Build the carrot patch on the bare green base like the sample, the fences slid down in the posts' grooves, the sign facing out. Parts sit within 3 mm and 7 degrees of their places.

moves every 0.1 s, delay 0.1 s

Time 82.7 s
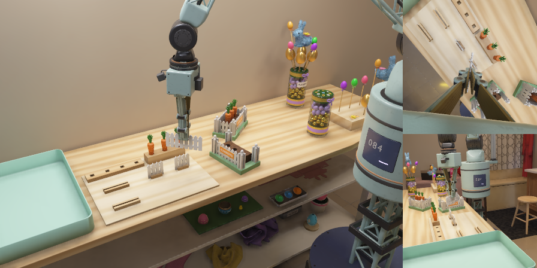C529 R488653534497600500527501596004e551468534

R553496525500519497500
R552497525500519497500
R551497524501518497500
R552498524501517498500
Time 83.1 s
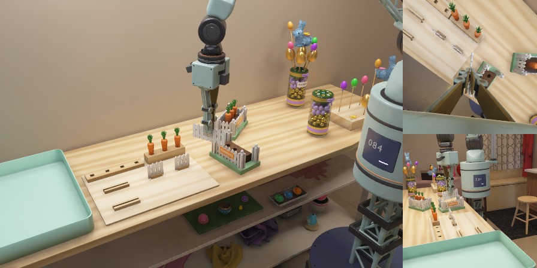C529 R507652544497600499550502587004e560459542

R552499524500516498500
R548503523500515498500
R542507520500513497500
R527512513501509497500
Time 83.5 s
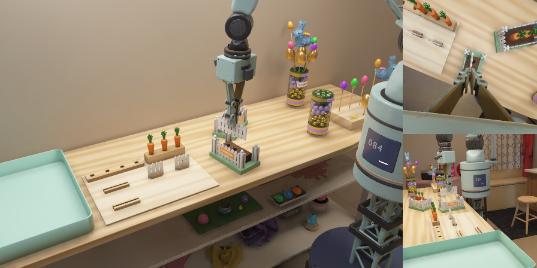C529 R531651555497600499571503570004e567454550

R512514506501505498500
R502510501
R500503500
hold
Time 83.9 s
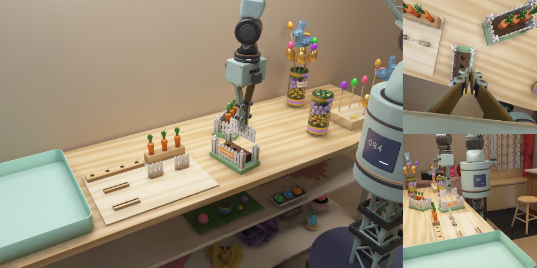C529 R538656559499600500577501563004e565456554

hold
R501504500
R501508500
R500512500
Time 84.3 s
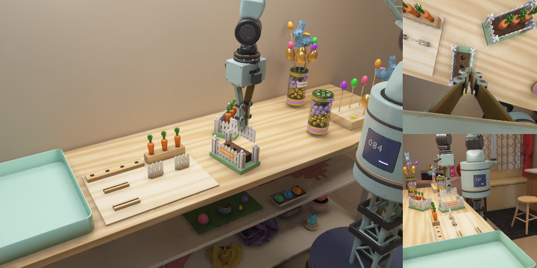C529 R538656559499600500577500564004e564456553

R500515500
R500521500
R500527500
R499528501
